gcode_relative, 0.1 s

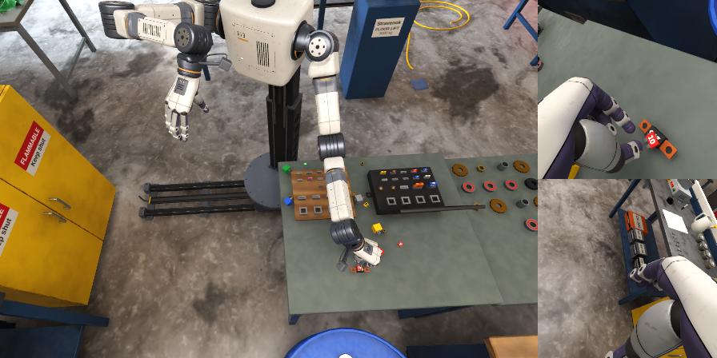R 522 19 1379, 0 0 -100, 100 0 0, 96, tips 15 -12 123, 21 106 124, 4 106 125, -13 107 122, -28 104 102. L 536 630 942, -1 0 -100, 13 -99 0, 2, tips 15 -35 125, 16 -59 125, 6 -44 75, -10 -40 66, -21 -39 60. Base. Camera 912 492 2019, -43 -26 -86, -46 89 -4

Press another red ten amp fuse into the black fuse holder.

T2 G91 G1 X-0.1 Y0.5 Z-0.1 A0.0 B0.0 C0.0 S1.6
